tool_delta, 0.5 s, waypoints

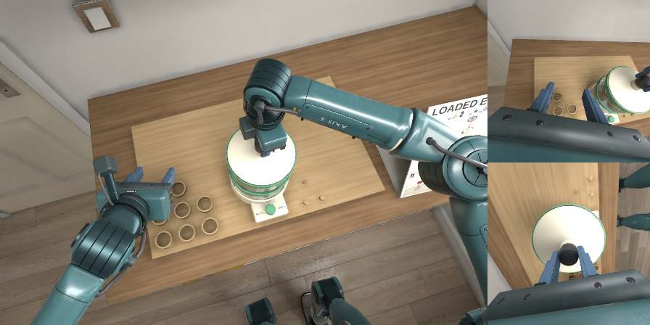R 30 562 260, 0 100 0, 32 0 -95, 33. L -186 524 179, 2 69 72, 100 0 -3, 54. Base. Camera 1682, -2 93 36, 100 2 0

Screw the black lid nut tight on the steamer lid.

R501500500500500501522 L501500500 B500500500
